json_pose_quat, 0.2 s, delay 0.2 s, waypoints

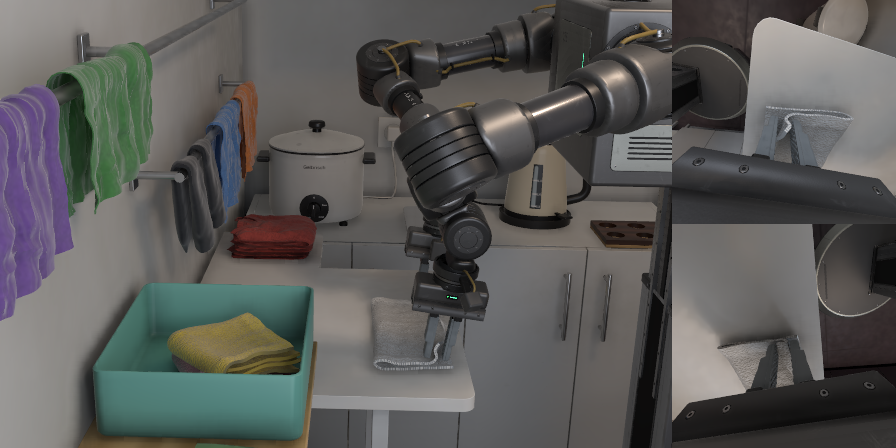R 354 -5 27, 14 9 -99, -99 0 -14, 18. L 356 220 27, 14 -9 -99, 99 0 14, 18. Base. Camera 497 1540 645, 2 -95 -30, -100 -2 1
{"right": {"position": [0.354, -0.005, 0.027], "rotation": [0.082, -0.708, 0.702, -0.019], "gripper": 0.018}, "left": {"position": [0.356, 0.220, 0.027], "rotation": [0.082, 0.707, 0.702, 0.019], "gripper": 0.018}, "base": [0.000, 0.000, 0.000]}

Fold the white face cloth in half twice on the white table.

{"right": {"position": [0.350, -0.005, 0.027], "rotation": [0.073, -0.708, 0.702, -0.015], "gripper": 0.024}, "left": {"position": [0.352, 0.220, 0.029], "rotation": [0.074, 0.708, 0.702, 0.014], "gripper": 0.024}}
